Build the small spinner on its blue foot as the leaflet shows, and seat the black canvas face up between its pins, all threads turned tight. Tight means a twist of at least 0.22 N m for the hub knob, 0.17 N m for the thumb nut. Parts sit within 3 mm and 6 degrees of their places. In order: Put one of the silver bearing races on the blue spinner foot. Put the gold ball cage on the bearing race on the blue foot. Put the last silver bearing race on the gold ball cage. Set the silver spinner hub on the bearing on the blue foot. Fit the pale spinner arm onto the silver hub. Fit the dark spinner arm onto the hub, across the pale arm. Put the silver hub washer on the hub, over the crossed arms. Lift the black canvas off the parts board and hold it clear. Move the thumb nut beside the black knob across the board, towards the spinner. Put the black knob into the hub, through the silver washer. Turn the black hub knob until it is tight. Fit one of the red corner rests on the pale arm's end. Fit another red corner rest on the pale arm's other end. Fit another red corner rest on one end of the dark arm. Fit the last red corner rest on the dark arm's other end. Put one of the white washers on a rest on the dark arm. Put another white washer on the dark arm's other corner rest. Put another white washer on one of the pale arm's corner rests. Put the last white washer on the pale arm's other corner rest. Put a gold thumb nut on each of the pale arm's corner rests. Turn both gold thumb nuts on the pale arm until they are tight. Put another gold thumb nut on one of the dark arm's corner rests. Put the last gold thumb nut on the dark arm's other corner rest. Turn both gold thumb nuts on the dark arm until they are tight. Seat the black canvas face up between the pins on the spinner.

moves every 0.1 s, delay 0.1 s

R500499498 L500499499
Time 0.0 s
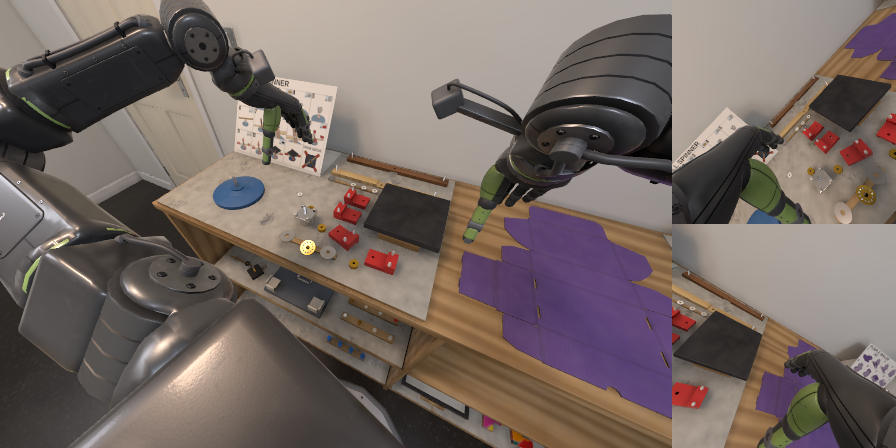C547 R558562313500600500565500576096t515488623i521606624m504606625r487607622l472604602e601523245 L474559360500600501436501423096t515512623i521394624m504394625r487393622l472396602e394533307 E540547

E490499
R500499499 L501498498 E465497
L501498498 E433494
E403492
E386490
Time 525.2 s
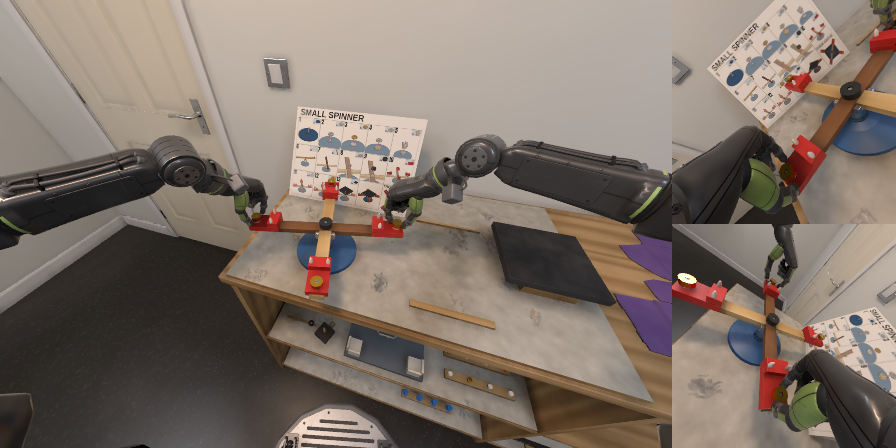C543 R538595351500600500418500558008t515531624i515564625m507544565r490540558l479541553e611541284 L448594357500600500465500406019t515477624i515429625m506457574r490460566l478460559e382545283 E503544

R501499499500537500500m500501498r500501499l500501499 L500499500501463500500
R501499498500539500500e494500506 L501499499500461500500
R501499499500543501500e490513514 L501498499500457500500
R501499500500547501500r500502499 L501499499500453500500
R501499500500550500500 L501499500500451500500
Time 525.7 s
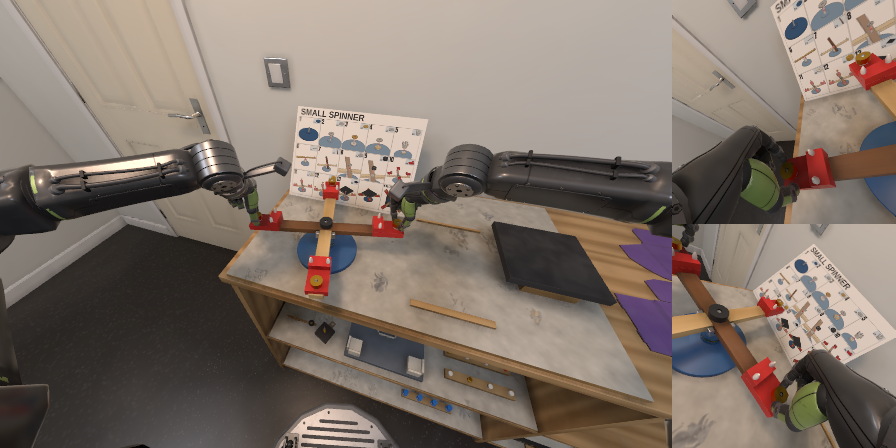C543 R538595350500600500478500598008t516531624i515564625m507545563r490541557l478542551e609537286 L448593357500600501537501407019t515477624i515429625m506457574r490460566l479461560e391542293 E503544

R500499500500551500500 L501500499499450500500e540492527
R501499499501548500500 L501499498499453500500e541479521
R501499498500540499500e466492518 L501498498500460500500e535475514
R501499498500523499500 L500497499500477500500
L500498499500492501500
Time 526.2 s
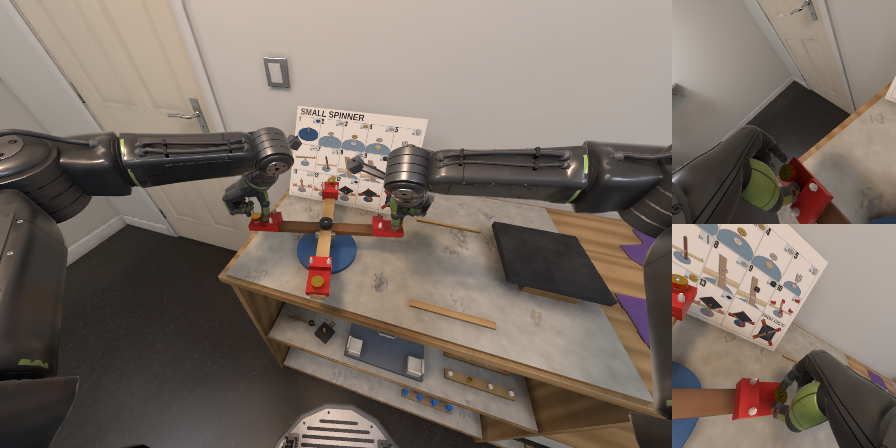C544 R538595350500600500560500580008t516531624i515563625m507545562r490543556l478542551e592533297 L448593356500600501595500468019t515477624i515429625m506457574r490460566l479461560e410535304 E503544

hold
hold
Rt500511497i502489497 L502499498t500495500i500504500e502494499
R501499499500498500500t500503499i501497499 L502500498500501499500e502493499
R501498499500492500500t500499500i500501500 L502499498500502499500i500504500e502494499
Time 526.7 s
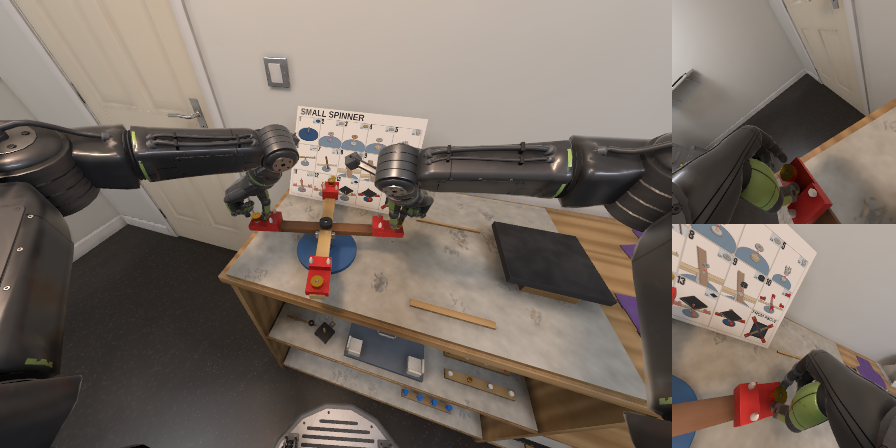C544 R538595350500600500565499576009t516530624i515563625m507545562r490543556l478542551e590533298 L448593356500600501597501474018t515476624i515430625m506457574r490460566l479461560e412533305 E503544

R500499499500484500500t500497500i500504500 L500499499500503500500t500496500i500504500e502494499
R500499499500473501500t499495500i499505500m500500501 L500499499500507500500i500504500
R499498500500463501500t499493500i500506500m500499505r500499502l500500503 L501498499500514500500t499496500i500504500
R500499499500455500500t499495500i500504500m500498507r500498506l501498505e532507479 L501499499500526500500t499500500i500501500
R500499499500451500500t499498500m500498508r500499504l501497505 L500499498500536500500t500495498i501507498m500500499r500499499l500500499
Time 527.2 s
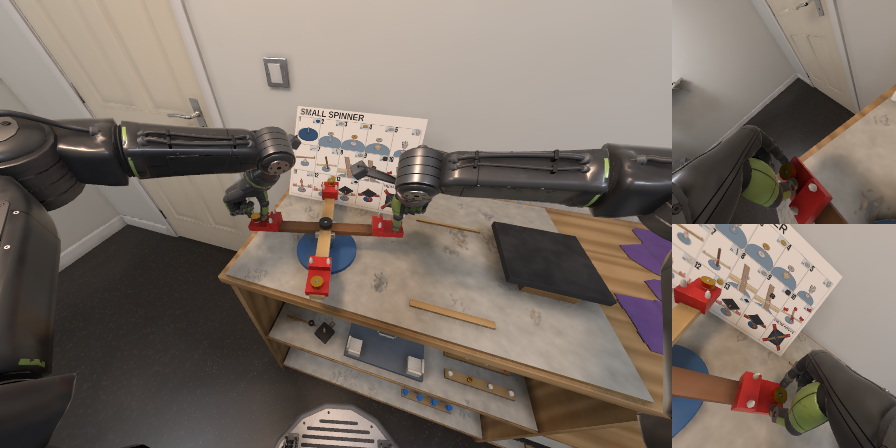C544 R538595351500600500531500595017t516525624i515569625m507545564r490543556l478542552e599535293 L448593356500600501593500462010t516470624i515434626m506457574r490460566l479461560e410530303 E503544

R500498499500453500500m499500506r500497504l500498504e525507480 L499499498500541500500t501489496i502513496m500500497r500500497l500500497
R500499499500456501500m499501504r500498504l500500503 L500499499500542500500t501486496i502516495l501500497
R500498500500459501500m500500502l500500502e512507490 L500499499500541500500m500500497r500500497
R500499500500461501500m500500502l501500502 L500499499500538500500m500500497r500500497l501499497
R500499500501462500500r500501501 L500499499500537499500m500500497
